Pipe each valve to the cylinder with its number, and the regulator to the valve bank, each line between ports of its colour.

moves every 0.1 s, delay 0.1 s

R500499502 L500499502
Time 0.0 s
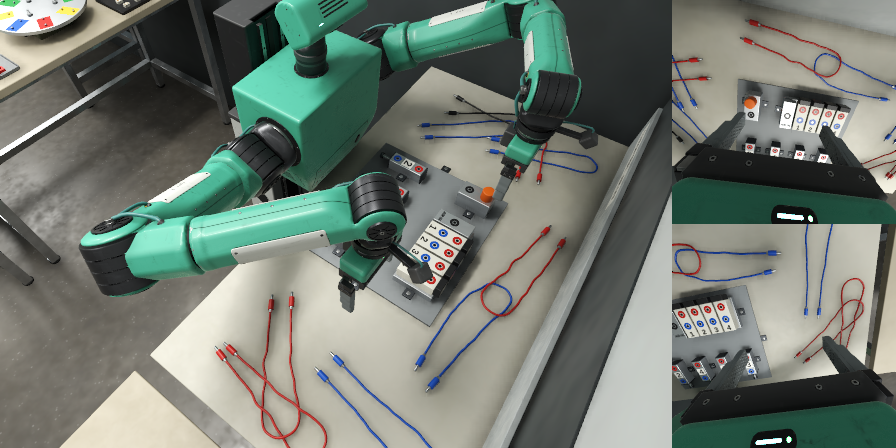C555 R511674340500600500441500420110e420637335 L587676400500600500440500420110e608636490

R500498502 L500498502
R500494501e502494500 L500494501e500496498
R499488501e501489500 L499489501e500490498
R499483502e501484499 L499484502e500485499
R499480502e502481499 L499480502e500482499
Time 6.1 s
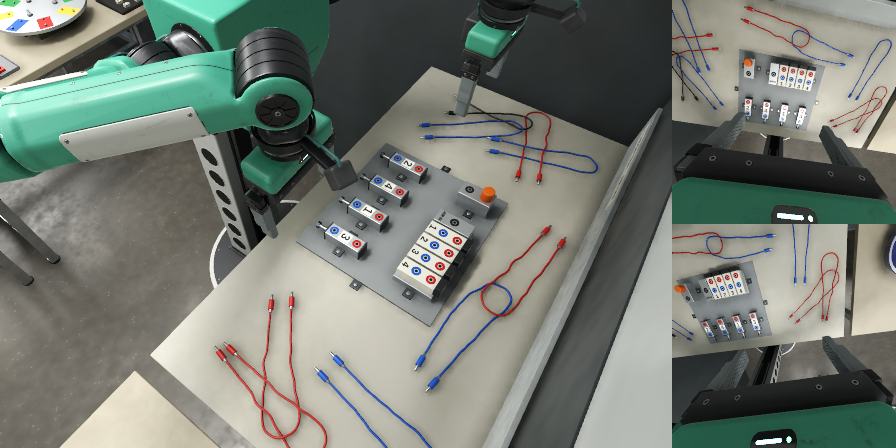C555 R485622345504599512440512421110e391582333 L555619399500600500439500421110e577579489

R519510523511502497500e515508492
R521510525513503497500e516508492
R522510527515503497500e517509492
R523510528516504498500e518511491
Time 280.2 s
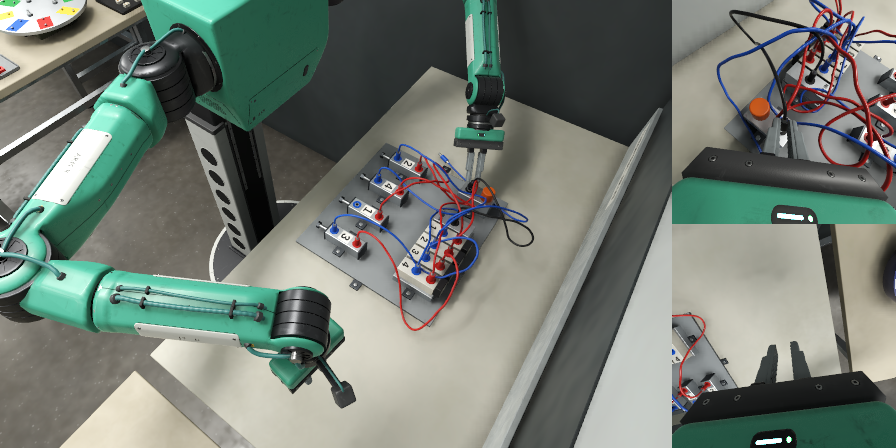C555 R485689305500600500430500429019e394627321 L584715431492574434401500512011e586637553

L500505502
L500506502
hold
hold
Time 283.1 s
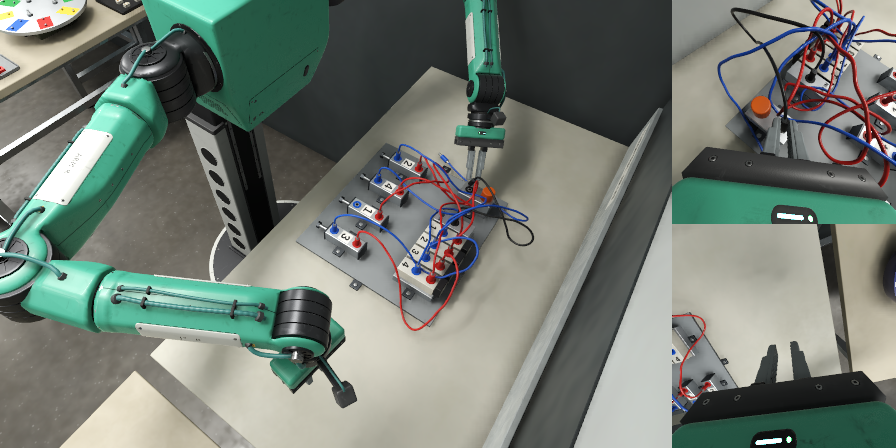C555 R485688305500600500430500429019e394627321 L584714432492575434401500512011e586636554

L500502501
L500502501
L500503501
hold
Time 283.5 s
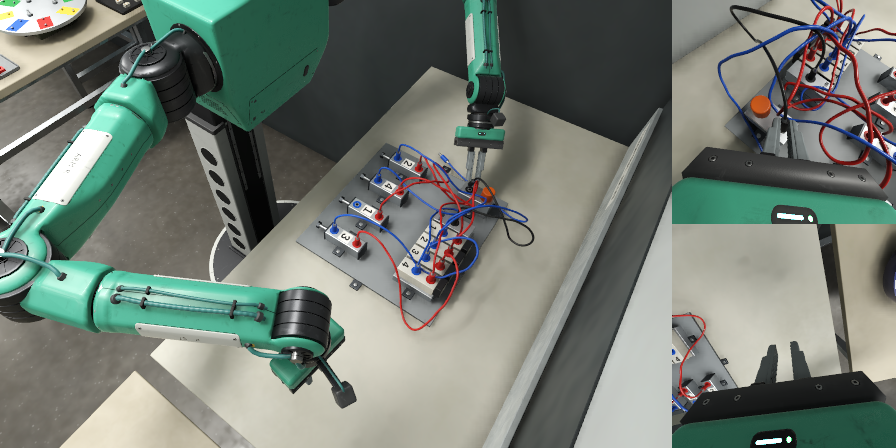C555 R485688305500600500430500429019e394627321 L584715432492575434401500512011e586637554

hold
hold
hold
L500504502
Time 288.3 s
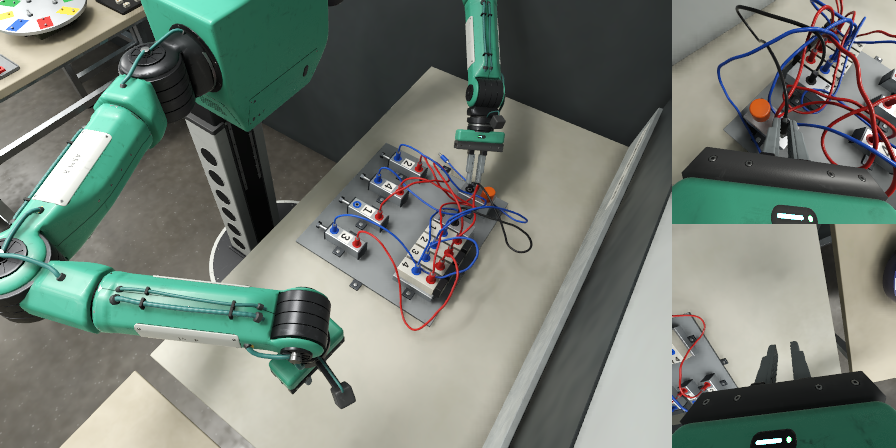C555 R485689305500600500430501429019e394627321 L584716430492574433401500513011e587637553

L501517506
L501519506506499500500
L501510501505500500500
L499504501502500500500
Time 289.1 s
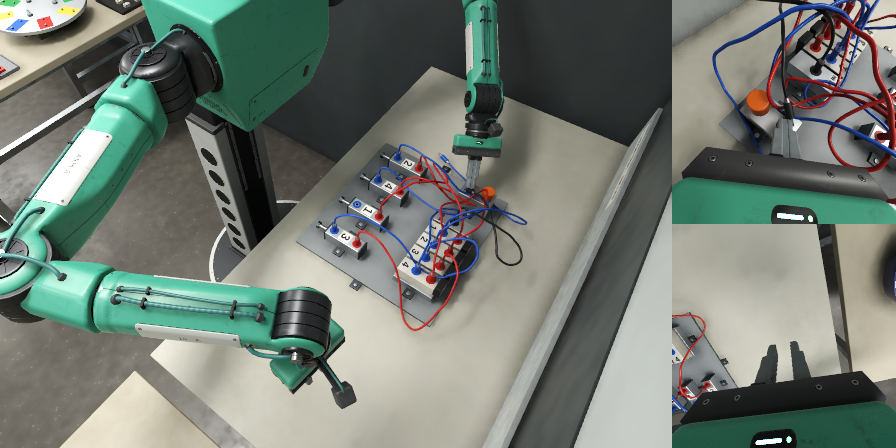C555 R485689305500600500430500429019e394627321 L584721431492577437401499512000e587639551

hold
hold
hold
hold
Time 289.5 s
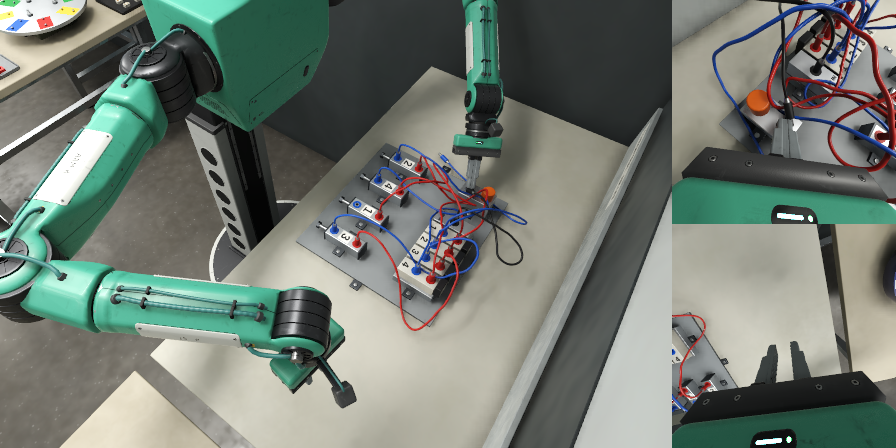C555 R485688305500600500430500429019e394627321 L584721431492577437401499512000e587639551

hold
hold
L500498501
L500493506
L501486511499500499517
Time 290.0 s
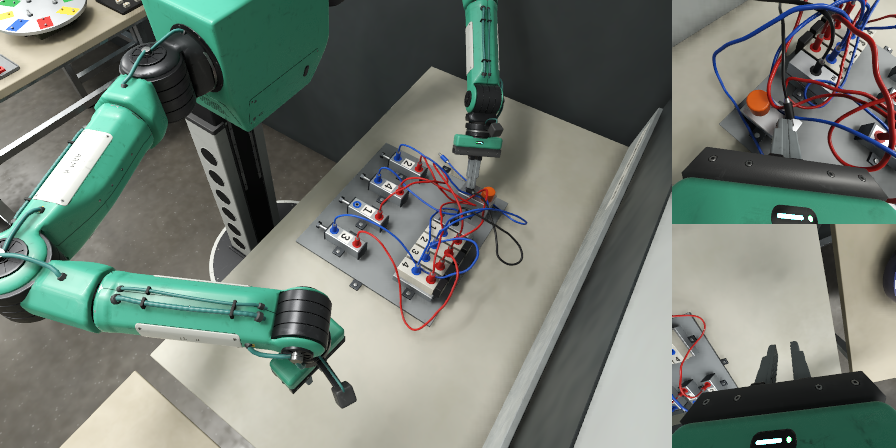C555 R485689305500600500430500429019e394627321 L584721431492577437401499512000e587639551

L501480515
L501477517500500500524
L500478515
L500483512
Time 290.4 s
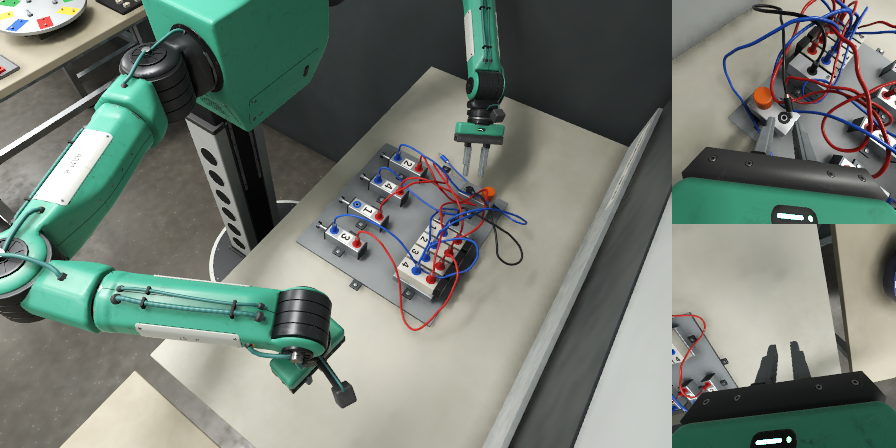C555 R485688305500600500430500429019e394627321 L585713437493577436401500512028e585635558

L500491506
hold
hold
L498495497506496500500
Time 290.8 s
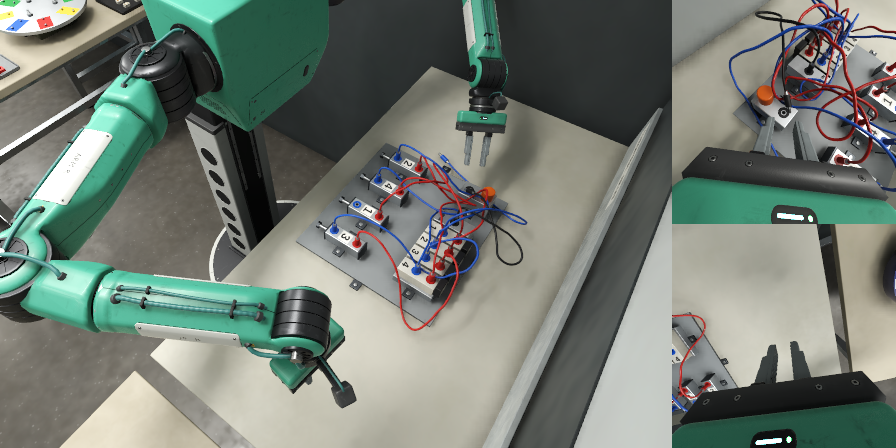C555 R485689305500600500430500429019e394627321 L585709440492577436401500512028e583634562

L498491493513491500497
L498487489519488499500e517484463
L498486487522485500500
L498486487524484501500
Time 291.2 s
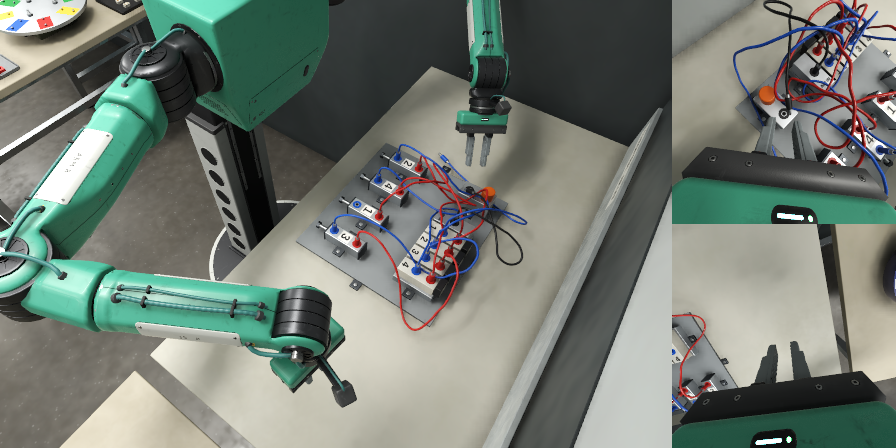C555 R485688306500600500430500429019e394628321 L585706437499586449400499501025e587630554

L498488487524484503500
L497492488524484505500
L497496488523484506500
L497501488522484507500
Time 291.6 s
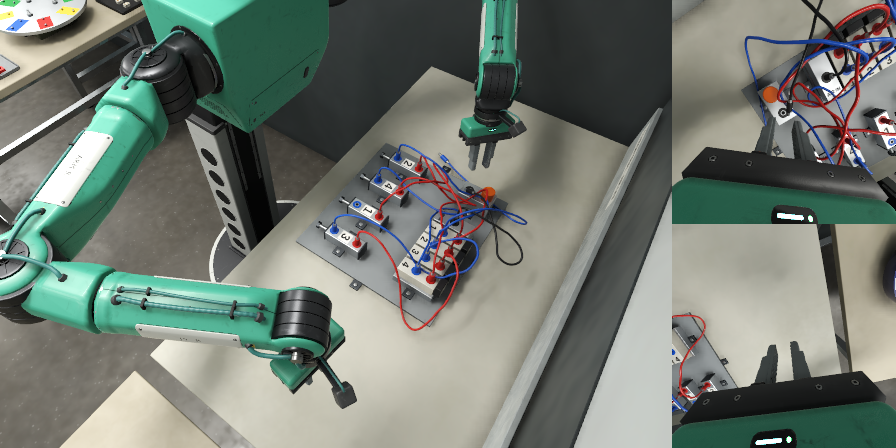C555 R485689305500600500430500429019e394628321 L584702431504599483403500477025e593623530

L497503488522485508500
L496504489519486509500e498502450
L497503491515489508500e496502460
Re503500499 L498501496508494505500e498503476
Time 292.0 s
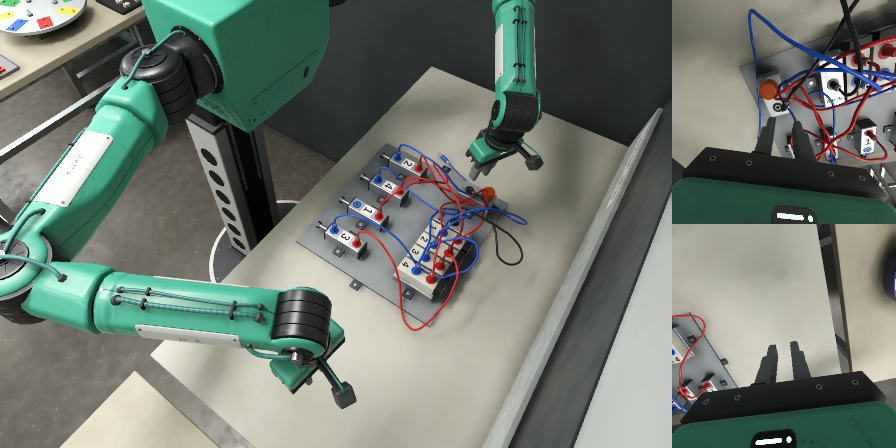C555 R485689305500600500430500429019e393627321 L583703425492599515411500455025e593622507

L499500500503498501500
hold
hold
hold
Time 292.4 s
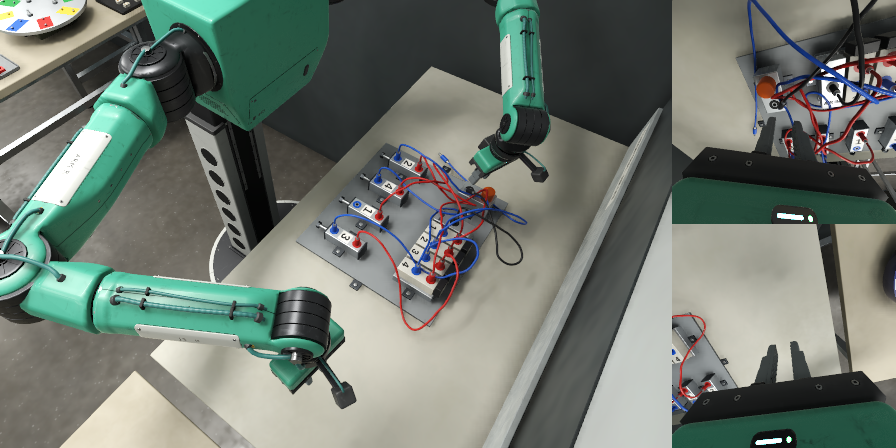C555 R485688305500600500430501429019e393627321 L582703424487597522413500450025e592622501

hold
hold
L501499502
hold
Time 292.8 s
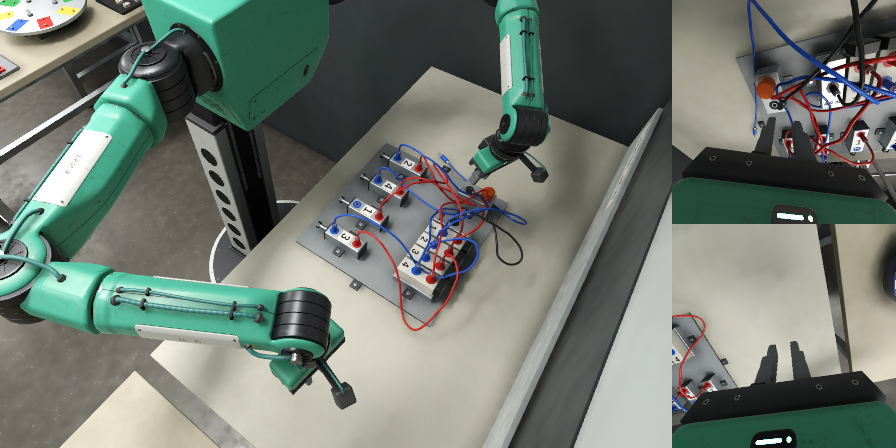C555 R485689305500600500430500429019e393627321 L582703424488597522413500450025e592622501

hold
hold
L500508503
L500517504500500501500
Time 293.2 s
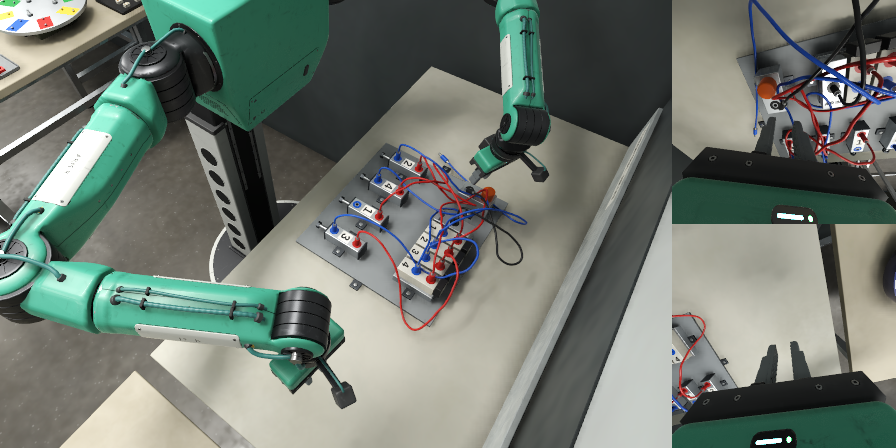C555 R485689305500600500430500429019e393627321 L583703424488597522413500450025e592622502

L500522505501500501500
L499523505
L498519505501500500500
L498515504
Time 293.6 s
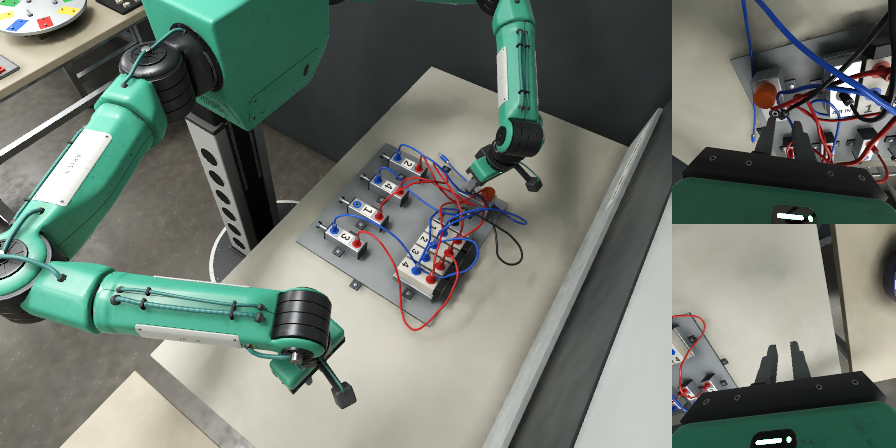C555 R485689305500600500430500429019e393627321 L583713425487596523413500450025e592627501

L499511504
L499509504
L499505503
hold
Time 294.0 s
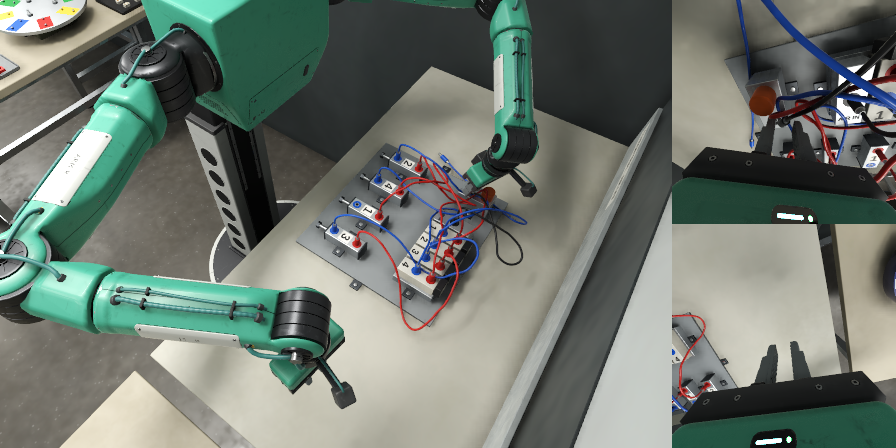C555 R485689305500600500430500429019e393627321 L582718427487596524413500450025e592630501

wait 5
L499499502
hold
hold
L500499501
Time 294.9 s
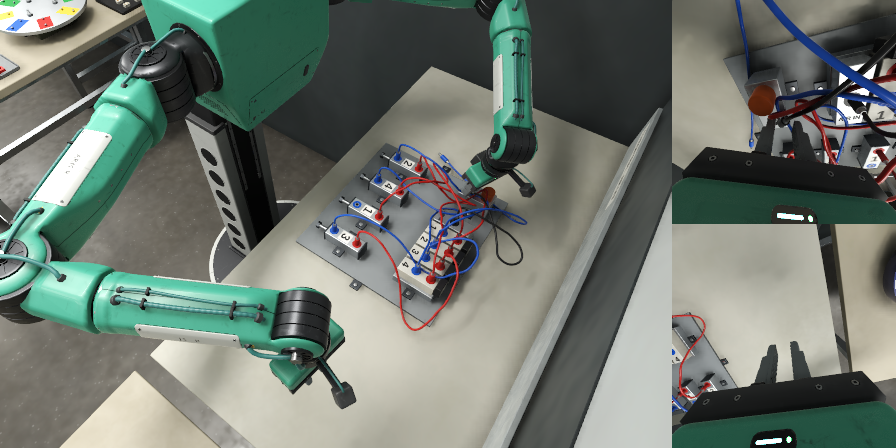C555 R485689305500600500430500429019e393627321 L582718427487596524413500450025e592631501

L500499501500500500475
hold
hold
hold
hold
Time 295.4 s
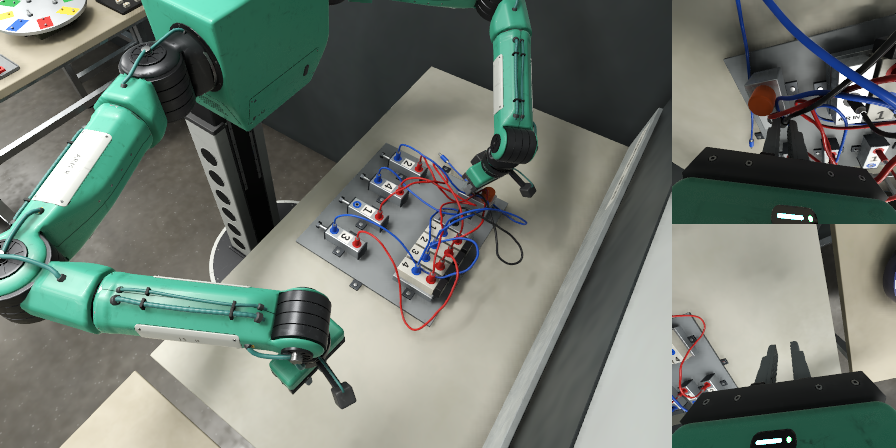C555 R485689305500600500430500429019e393627321 L582718427487596524413500450011e592631501

hold
L500491503494504497500e502490512
L500483505487508494500
L501484507482512492500
L502490507480514491500
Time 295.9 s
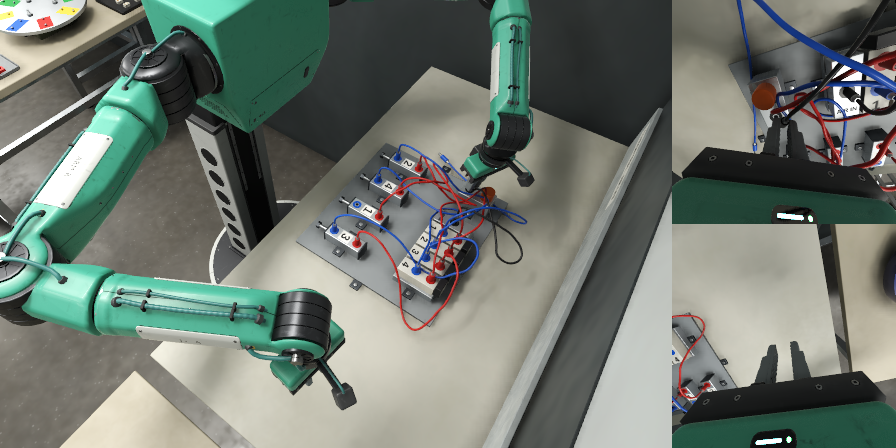C555 R485689305500600500430500429019e393628321 L582714427494599512410500457011e593627506

L503495506479515492500
L503496504478516494500
L502496504477516495500
L500495505477515496500e493508546
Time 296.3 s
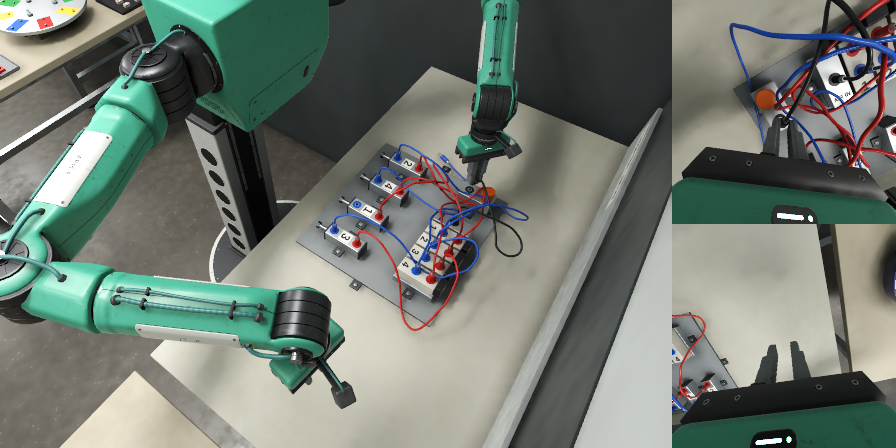C555 R485689305500600500430500429019e393628321 L584712429504598481402500479011e593627525

L500496505477515497500e491508546
L500497505477515498500e489511542
L500501504477515500500
L499505503479513501500
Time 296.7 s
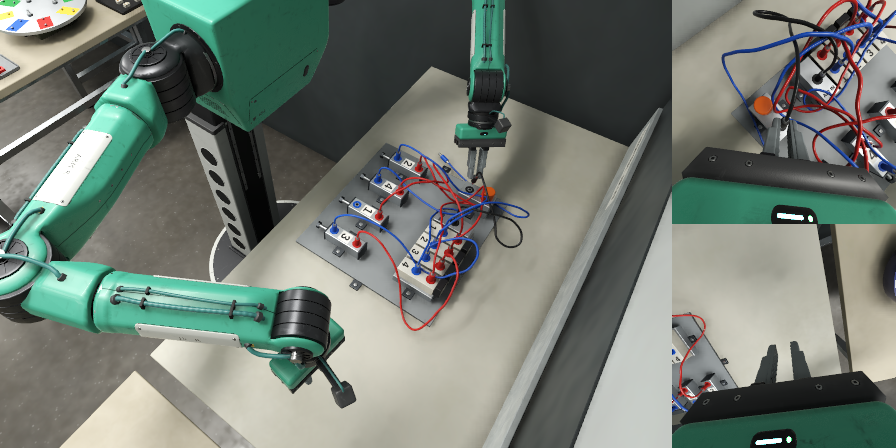C555 R485688305500600500430500429019e393628321 L584710431500588452400500499011e590631545

L500504502487508501500
hold
hold
hold
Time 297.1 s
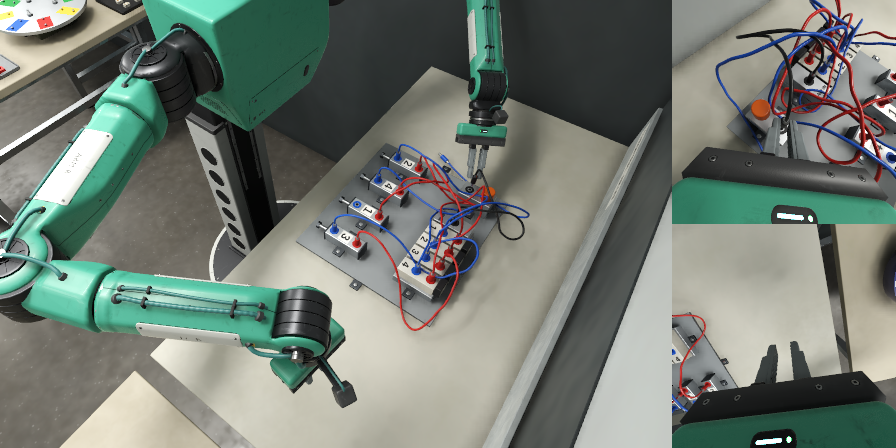C555 R485689305500600500430500429019e394628321 L584712431492577436401500512011e587634553

hold
hold
L498499501
hold
hold
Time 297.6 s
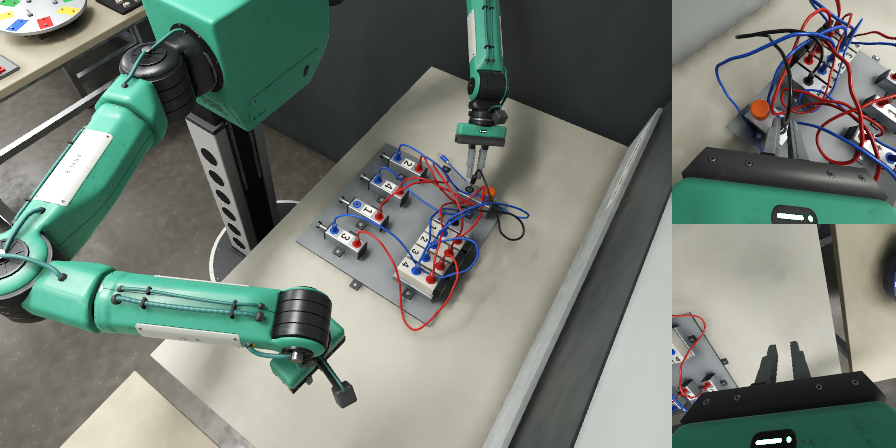C555 R485689305500600500430500429019e394628321 L584712431492577437401500512011e587634553

hold
L500503502497500500500
L500507503495500500500
L500505504496500500500
hold
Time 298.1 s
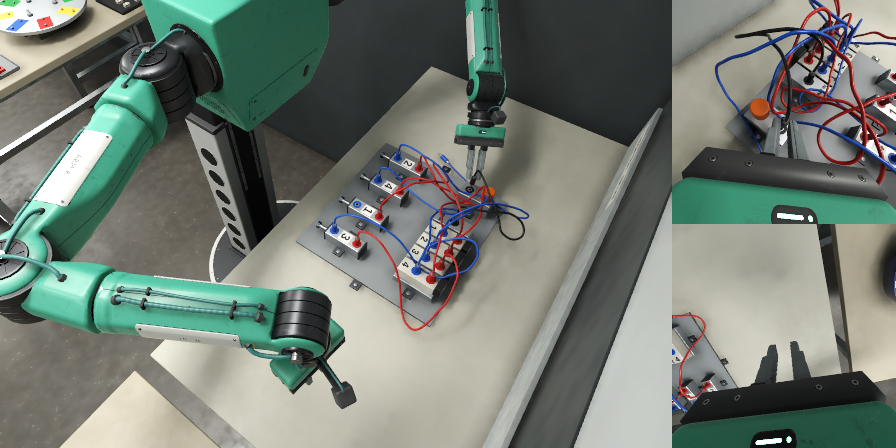C555 R485689305500600500430500429019e394628321 L584713432492575434401500512011e586636554

hold
hold
L499502501
L500505501
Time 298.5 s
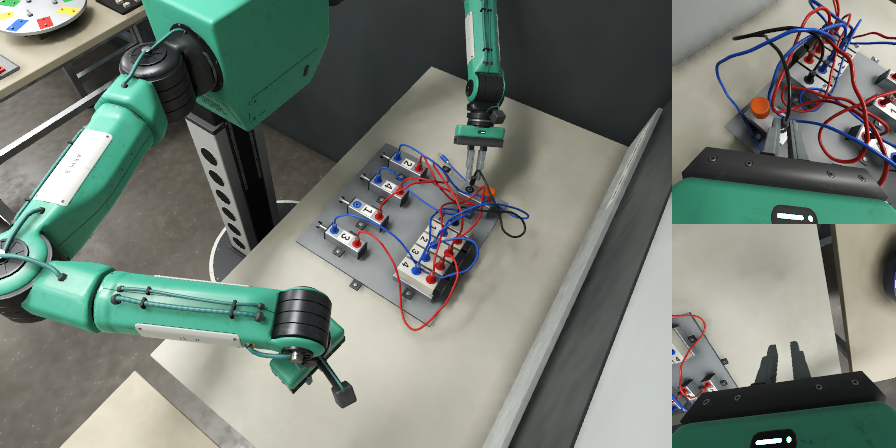C555 R485689305500600500430500429019e394628321 L584714432492574433401500512011e586636555

L500505501
L499503501
L499502501
L499502501
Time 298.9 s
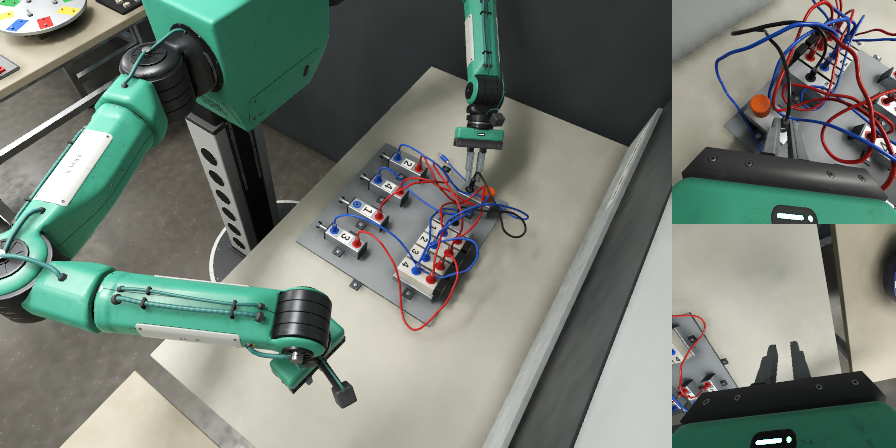C555 R485689305500600500430500429019e394628321 L584716432492574433401500512011e586637554

hold
hold
hold
L500501501
L500503501
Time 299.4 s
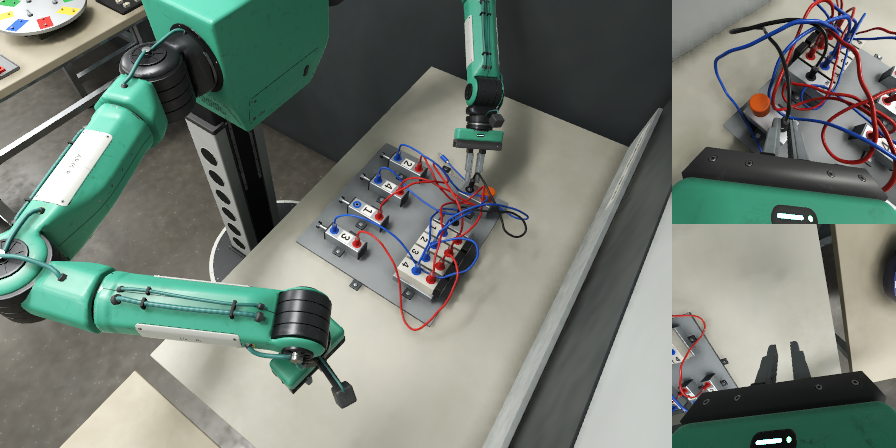C555 R485689305500600500430500429019e394628321 L584717432492574433401500512011e586637554

R500499501 L500503501
hold
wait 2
L500505501
L500508501
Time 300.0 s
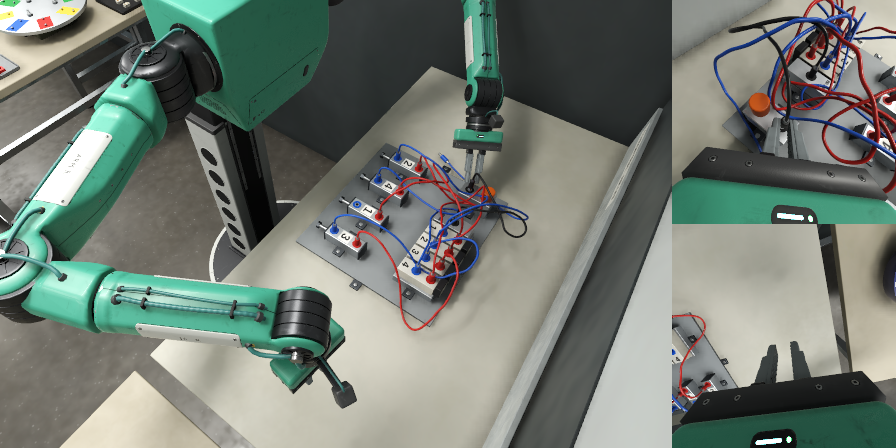C555 R485689305500600500430500429019e394628321 L584717432491573433401500512012e586638554

L500509501
L499510501
L499513501504500499500
L499514501506500499500
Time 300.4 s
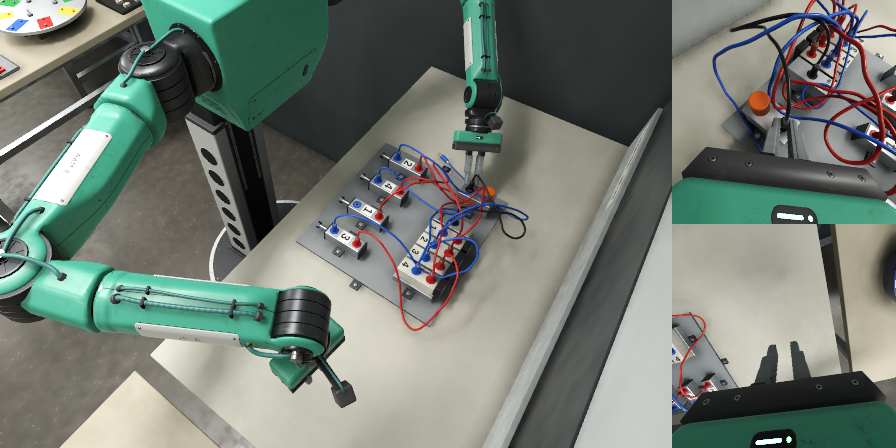C555 R485688306501600500430500429019e394628321 L584719432492573432401500512012e586639554

L499512502500500501500
L499511503494500501500e499504502
L499511503498500501500e501502497
L499511503506500500500
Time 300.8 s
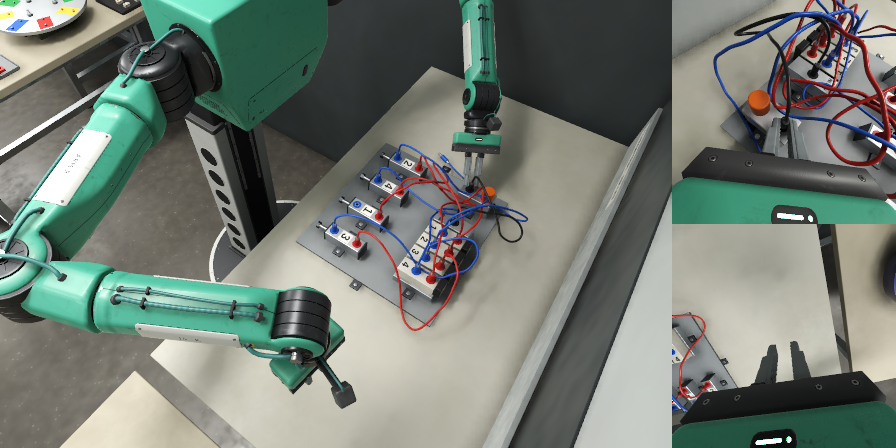C555 R485689305500600500430500429019e394628321 L584720432492570429401501512012e586639554

hold
L499510502
hold
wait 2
L499507502
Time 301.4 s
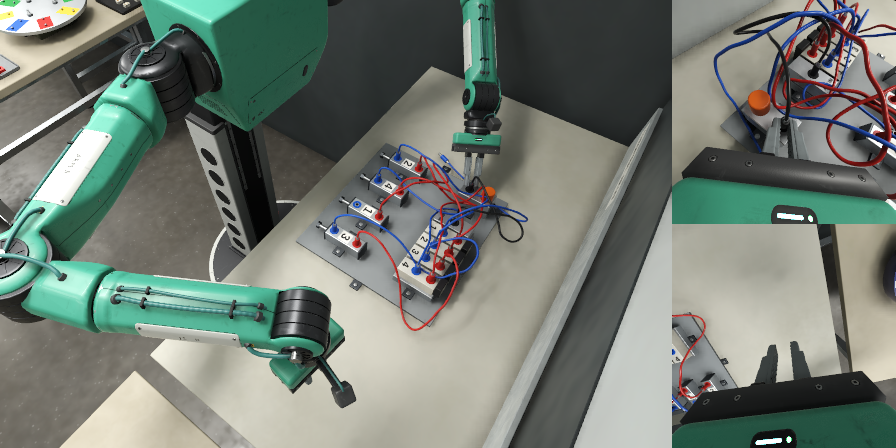C555 R485689305500600500430500429019e394628321 L584720432492572431401501512012e586639553

L499503502
L499500502
L499497502
hold
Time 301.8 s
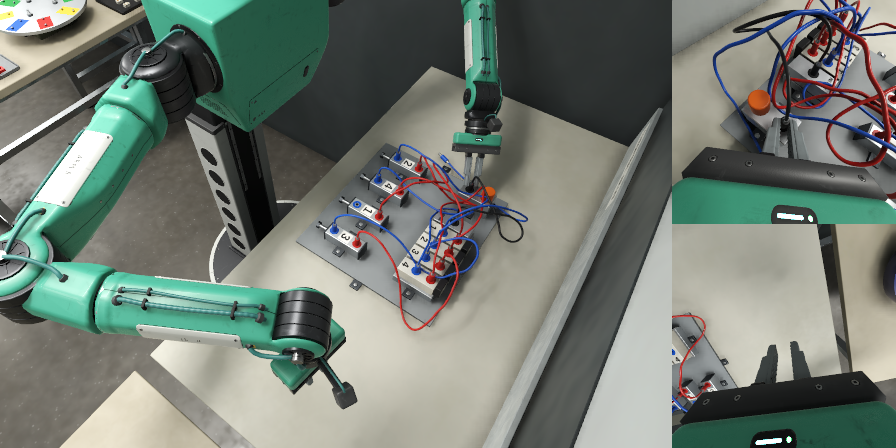C555 R486689305500600500430500429019e394628321 L584720432492573432401500512012e586638553

hold
L499497502500500500510
L499497502500500500508
hold
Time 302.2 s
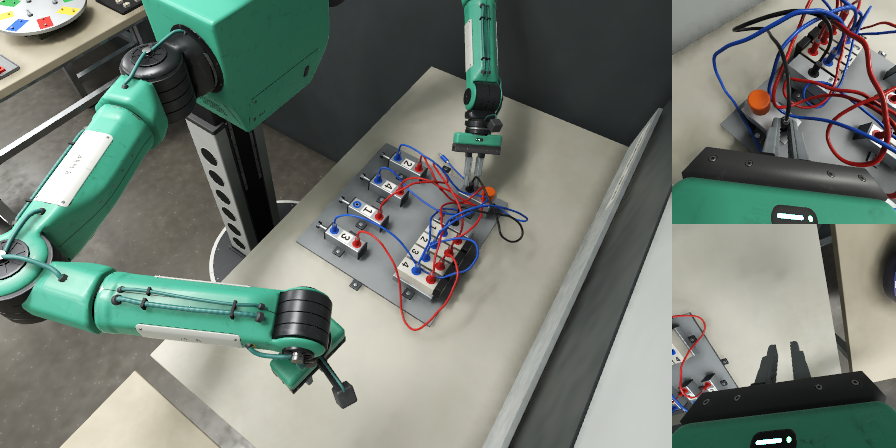C555 R485688305500600500430500429019e394628321 L584720432492574433401500512021e586638553

hold
hold
hold
hold
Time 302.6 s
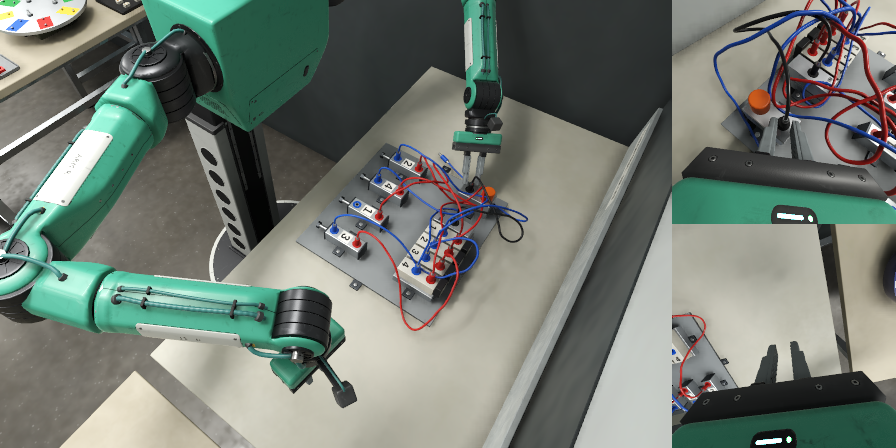C555 R485688305500600500430500429019e394628321 L584719432492574433401500512020e586638553

L500490508
L501479516
L501468521503500499500
L500462521508500499500
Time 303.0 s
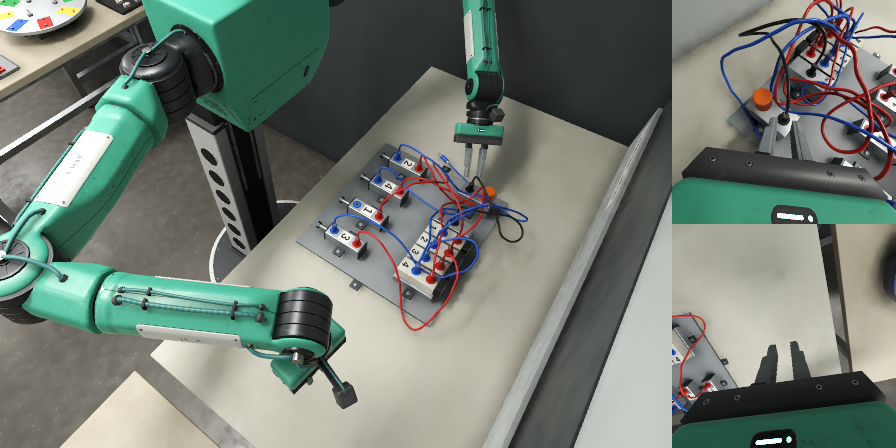C555 R486689305500600500430500429019e394628321 L585714436492574433401500512020e585636557

L499464517516498499500
Re503500498 L499471512523495499503e509475484
L499483512526492499500
L498493515527489499504
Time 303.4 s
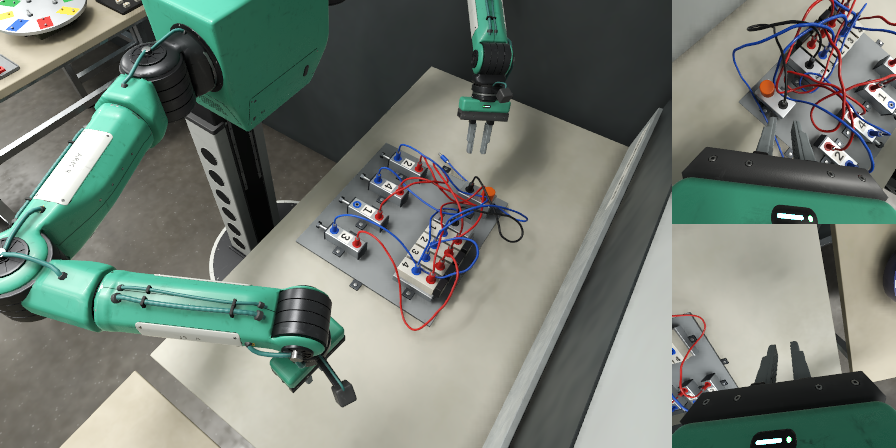C555 R485688306500600500430500429019e394628321 L585700443497589454400500507023e584627560

L497498519526488500500
L497499520526488502504
L497501520526487503500
L496503519526487504500
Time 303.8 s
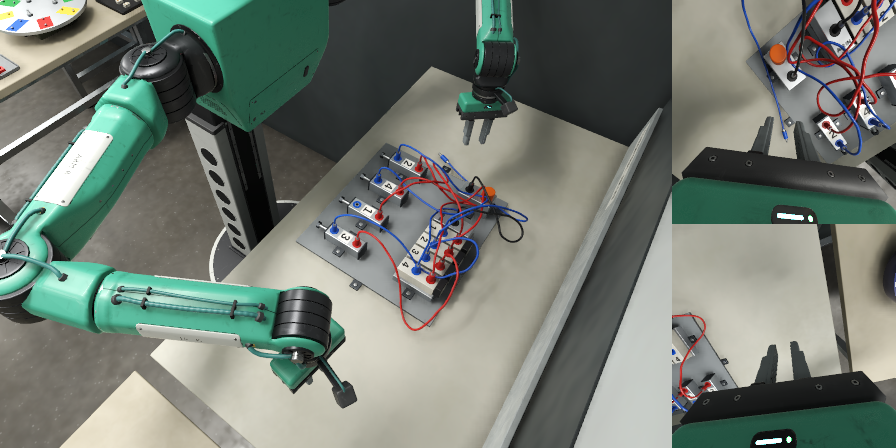C555 R485688305500600500430500429019e394628321 L584699451500600490401499489031e589621548

L496508517525488505500e509494460
L496514515525488506503e508498458
L496522513525487507500
L497527511524488508500
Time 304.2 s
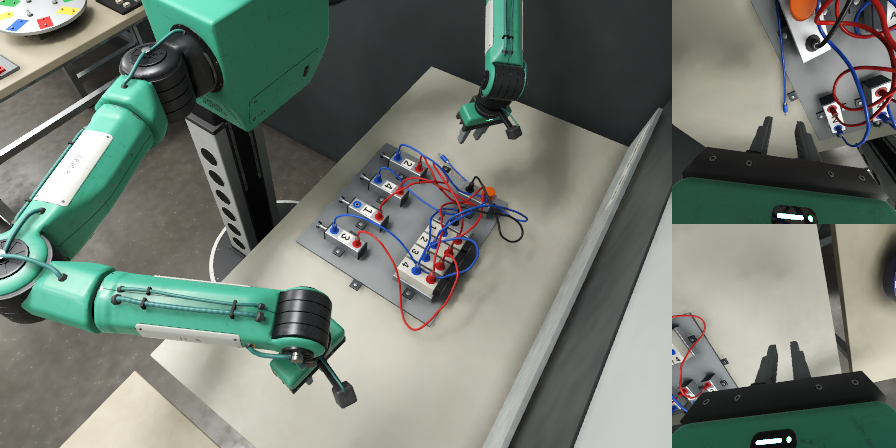C555 R485689305500600500430500429019e394628321 L583704458492596527404500471034e592618533

L497530509522488509500
L498530507520489509500
L498525506515491508500
L498517504510494506500
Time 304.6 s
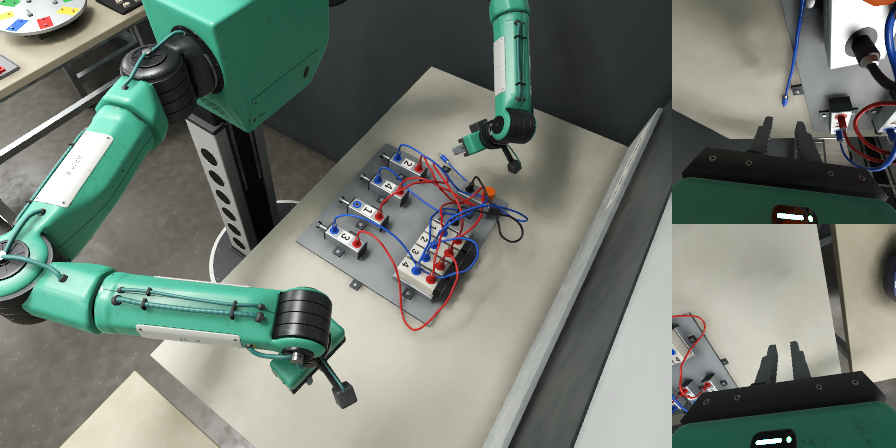C555 R485689305500600500430500429019e394628321 L582717461473581553411500455034e594627516

L499508503505497503500
L499502502
hold
hold
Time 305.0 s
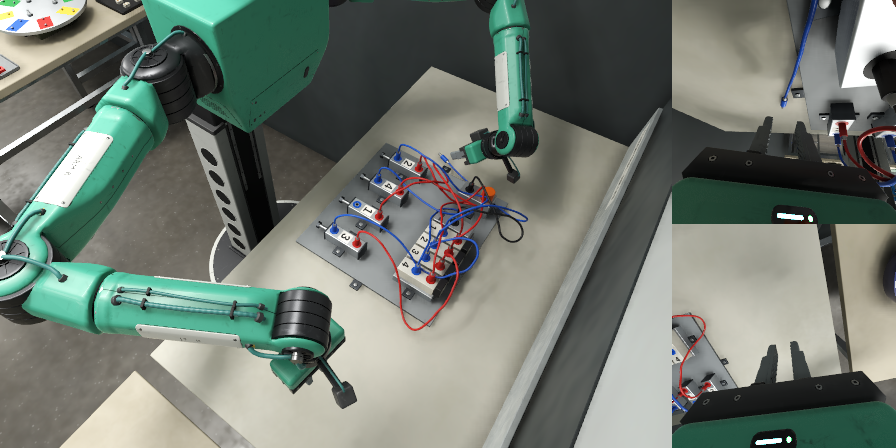C555 R485689305500600500430500429019e393628321 L581720461467576557413499451034e593631511

hold
hold
L501500501
hold
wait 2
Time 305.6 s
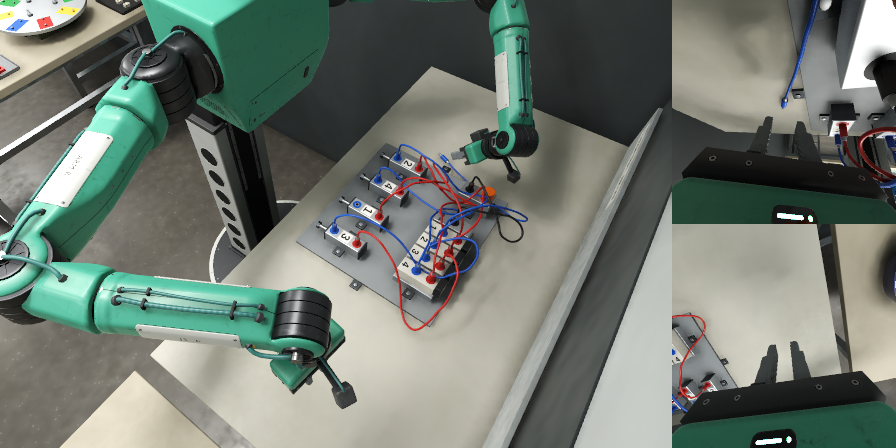C555 R485689305500600500430500429019e394628321 L582720461468576557413500451034e593631511

L496506506e500500498
L493513513500500500496
L490519518
L489522520
